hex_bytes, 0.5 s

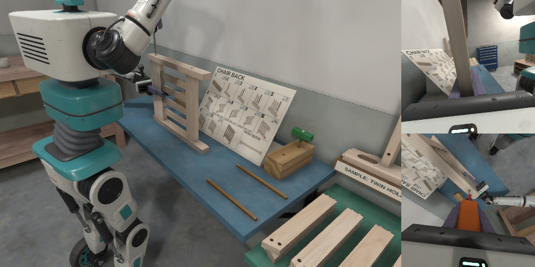R -192 119 1137, 7 97 24, -96 0 29, 42. L -162 401 1090, 61 0 -79, -79 0 -61, 20. Base. Camera 563, 0 49 87, 100 -1 0

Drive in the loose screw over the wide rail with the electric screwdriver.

8047FF81B800800800C05800800800800800800FFF800800800
